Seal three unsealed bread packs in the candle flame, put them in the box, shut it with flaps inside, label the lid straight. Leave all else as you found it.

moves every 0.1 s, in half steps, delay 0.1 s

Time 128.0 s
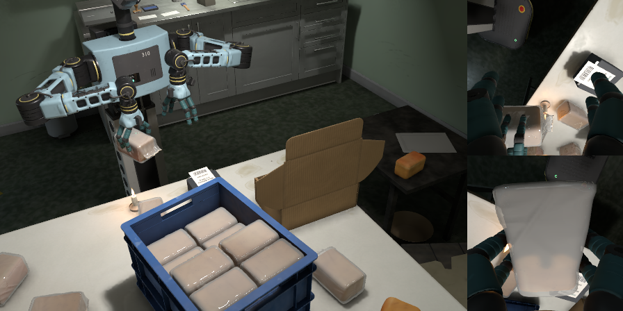C534 R394711598496600503564500577077t519456631i519549631m481547631r481455631e322661578 L434699622494599492580500440112t518566631i519434631m481434631r481566631e494663675

R582496513498526499500 L608494510493512506500
R621496517497536497500 L657494516490516509500
R636498522495540497500 L679494518490518511500
R641498522495540497500 L681494520490520511500
R636498522495540495500 L677492519490520509500
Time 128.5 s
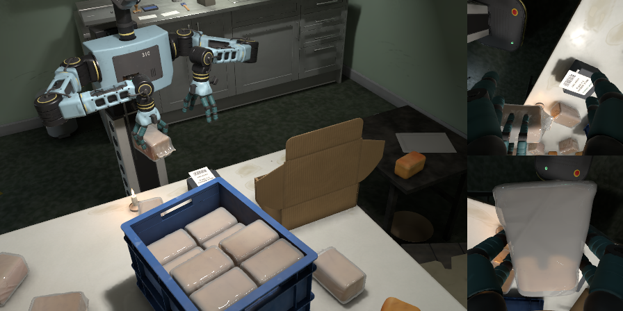C534 R409711600497600503575500566077t519456631i519549631m481547631r481455631e337661577 L454699624489599488575501434112t518566631i519434631m481434631r481566631e501665691

R634496520495542495500e629492526 L674492518490520509500e513492594
R627496518494540493500e616490531 L676492517488518509500
R593496515497530495500 L678492517490518509500
R552498509 L678494517488518509500
L676492515489520507500
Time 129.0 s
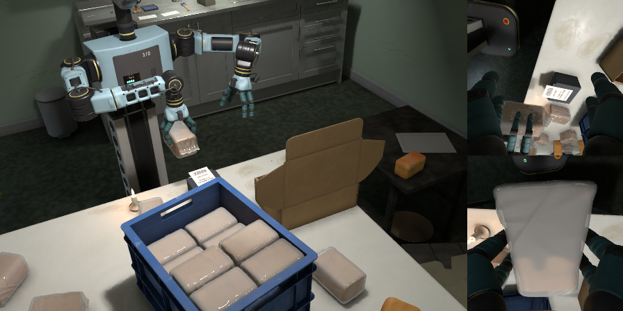C534 R436711604499600500590501543077t519456631i519549631m481547631r481455631e362660581 L493697627478596483565502424112t518566631i519434631m481434631r481566631e504664710

R502498499 L665492514489518507500
L619494512493512504500e500492477
L566498507
L524500504498502499500
hold
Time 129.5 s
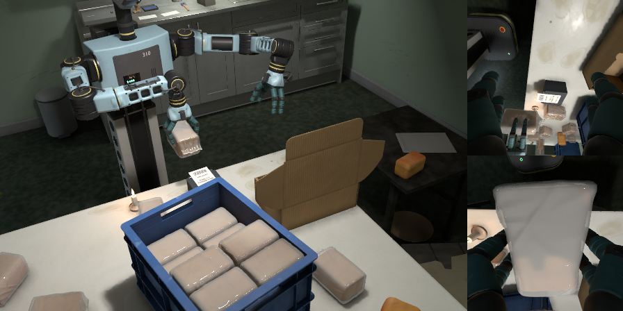C534 R437711604500600500591500542077t519456631i519549631m481547631r481455631e364660582 L518696630471594481557501418112t518566631i519434631m481434631r481566631e504664709

hold
hold
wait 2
R496498499 L496496499
L495496497
hold
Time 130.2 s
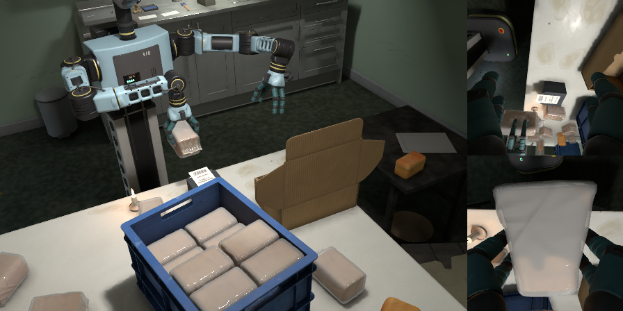C534 R437711604500600500591500542077t519456631i519549631m481547631r481455631e364660582 L519697630472594480557500418112t518566631i519434631m481434631r481566631e504664709

R496498499
hold
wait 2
R496498501
B502501500
B507505500
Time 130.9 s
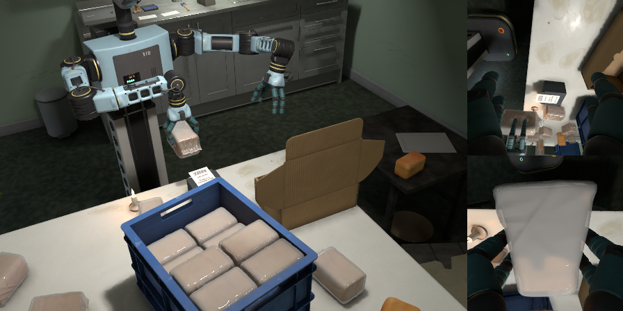C534 R437711604500600500591500542077t519456631i519549631m481547631r481455631e363660582 L518696629472594480557500418112t518566631i519434631m481434631r481566631e504663708

B514511499
B523518499
B531524499
B538529498
B544533498
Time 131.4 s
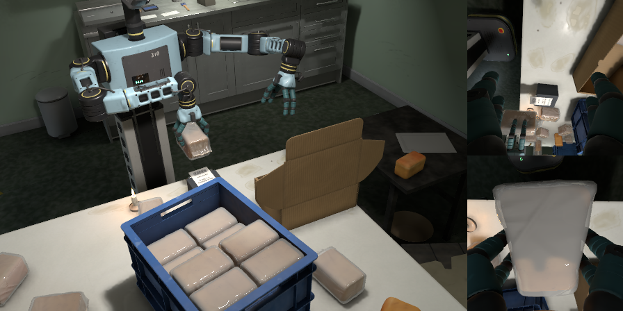C534 R449711599500600500591500541077t519456631i519549631m481547631r481455631e374660578 L531696624472594480557500418112t518566631i519434631m481434631r481566631e515664704

B549537498
B553540498
B556542497
B557543497
B557543497
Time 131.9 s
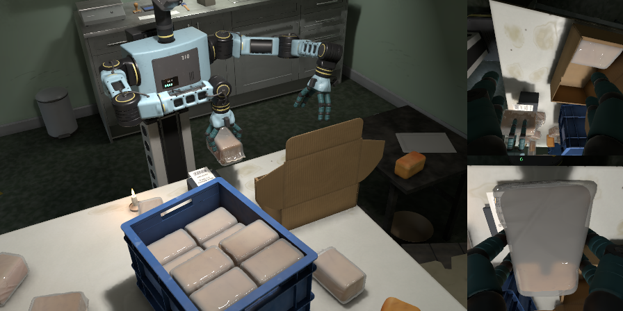C534 R480711587500600500591500541077t519456631i519549631m481547631r481455631e403660567 L562696612472594481556500417112t518566631i519434631m481434631r481566631e545664692

B556542497
B553540498
B549537498
B544533498
B538528498
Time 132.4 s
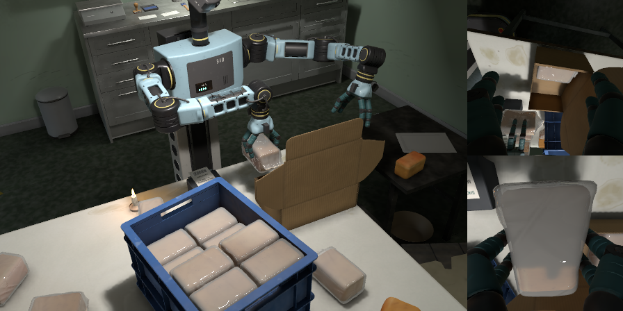C534 R512711575500600500592500540077t519456631i519549631m481547631r481455631e435660555 L594697598471594481555500417112t518566631i519434631m481434631r481566631e578663679

B531523499
B524518499
B516512499
hold
hold
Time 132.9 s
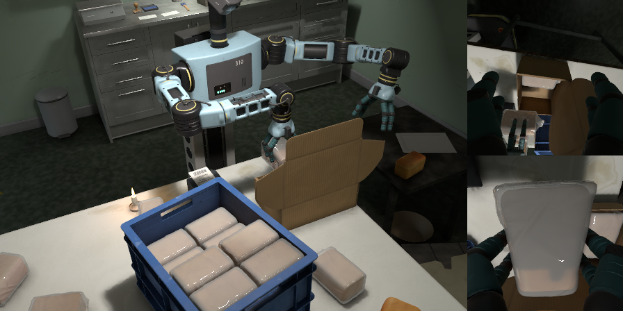C534 R526711569500600500592500539077t519456631i519549631m481547631r481455631e451660548 L608697592471594481555500416112t518566631i519434631m481434631r481566631e596663672

hold
hold
hold
hold
hold
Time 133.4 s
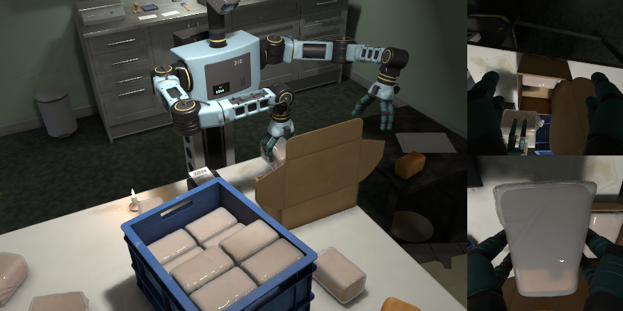C534 R526711569500600500592500539077t519456631i519549631m481547631r481455631e452660549 L608696592472594481555500416112t518566631i519434631m481434631r481566631e596663671

hold
hold
hold
hold
hold
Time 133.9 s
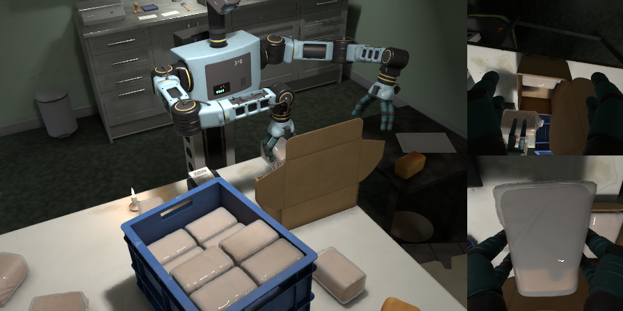C534 R526711569500600500592500539077t519456631i519549631m481547631r481455631e452660548 L608696592472594481555500416112t518566631i519434631m481434631r481566631e596663672

hold
hold
hold
hold
hold
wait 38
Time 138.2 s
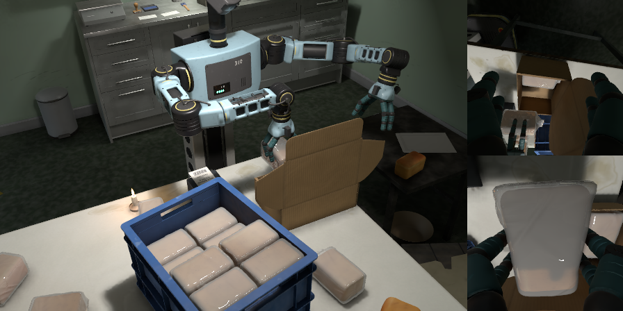C534 R526711569500600500592500539077t519456631i519549631m481547631r481455631e452660548 L608696592472594481555500416112t518566631i519434631m481434631r481566631e596663671

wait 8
R499500496499500504500
R508506467488500526500
R518516437480502549500
R520534426476502556500
R516554436479502547500
R505578455485500529500
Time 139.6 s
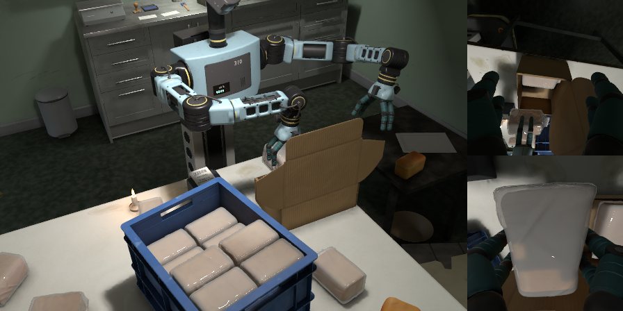C534 R528712563485599495591516539077t519456631i519549631m481547631r481455631e463659554 L608696592472594481555500416112t518566631i519434631m481434631r481566631e596663671

R497596472
R491606482
R491608490
R492594494e507542512
R493578498e505532511
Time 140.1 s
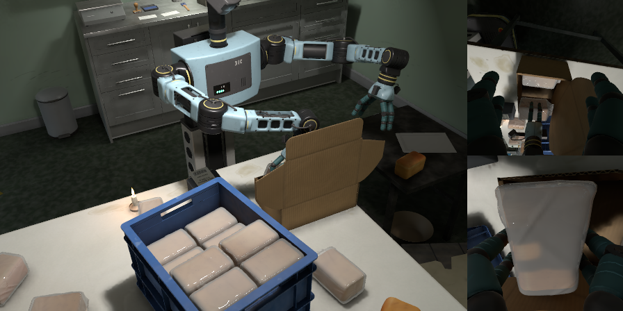C534 R528731554468594487587534536077t519456631i519549631m481547631r481455631e470667559 L608696592472594481555500416112t518566631i519434631m481434631r481566631e596663671

R493562498
R494552500t500504500
R494536500t500501500i500498500m500498500r500501500
Rt500494500i500503500m500504500r500494500
R496506501t500489500i500507500m500508500r500490500
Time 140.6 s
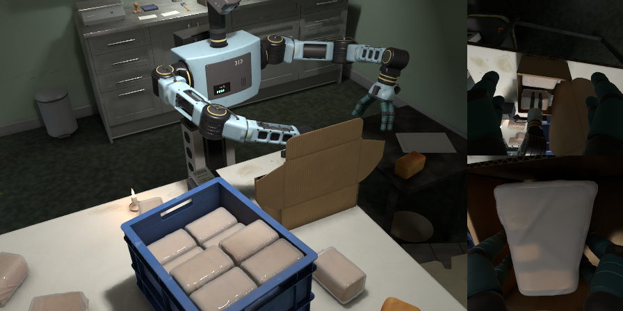C534 R528745554468594487587534536077t519455631i519549631m481547631r481455631e471672561 L608696592472594481555500416112t518566631i519434631m481434631r481566631e596663672

Rt500490500i500506500m500507500r500491500
Rt500493500i500504500m500505500r500493500
Rr500497500
Rt500500499m500501500
Rt500501500i500498500m500498500r500501500
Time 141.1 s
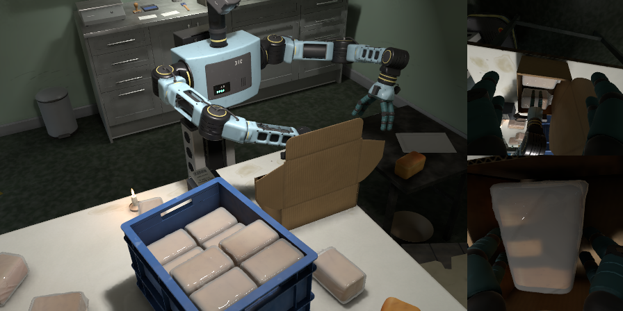C534 R528745554469594487587534536098t518442631i519556631m481557631r481443631e471673561 L608696592472594481555500416112t518566631i519434631m481434631r481566631e596663671

Rt500504501i500493501m500493501r500506501
Rt500504501i500493501m500492501r500507501
Rm500494501
Ri500498500m500498500r500503500
hold
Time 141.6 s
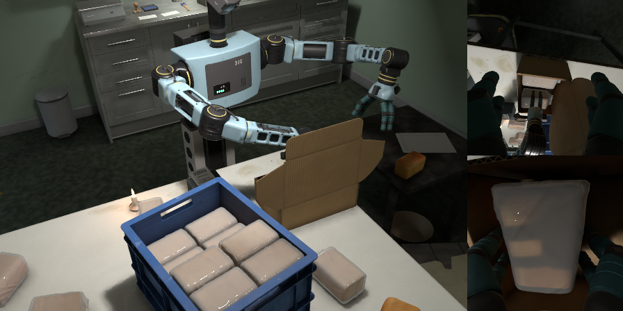C534 R528745554469594487587534536089t518445632i519551632m481550632r481447632e471673561 L608696592472594481555500416112t518566631i519434631m481434631r481566631e596663671

Ri500500499r500501500
Ri500501500m500501500
hold
Rr500501500 L494498502
R505478505r500500499 L468502513506498490500
R514452507 L433508528513496480500
R522428511500500500500 L399512541521494470500
R524414512t500500499r500500501 L385514549524494467500
